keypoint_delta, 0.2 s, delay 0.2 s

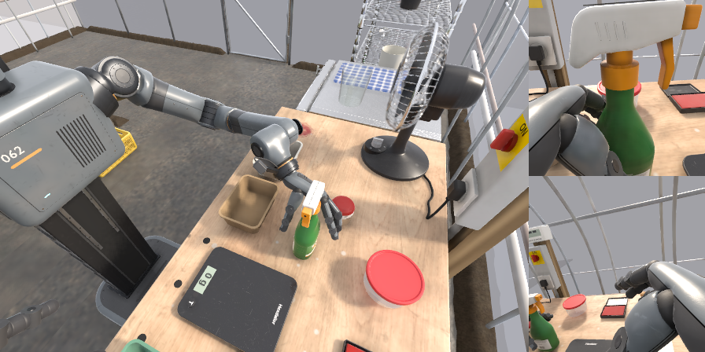R -222 320 59, 54 61 58, 81 -20 -54, 96, tips 17 -13 122, 29 106 124, 6 107 125, -18 107 121. L 92 528 313, -3 79 -61, -97 12 21, 96, tips 17 12 122, 29 -106 124, 6 -106 125, -18 -106 121. Camera 1484, -2 74 67, 100 2 0

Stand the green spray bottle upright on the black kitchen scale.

R500500500 L500500500527496495473503506t500481502i498519501m500519500r502519500
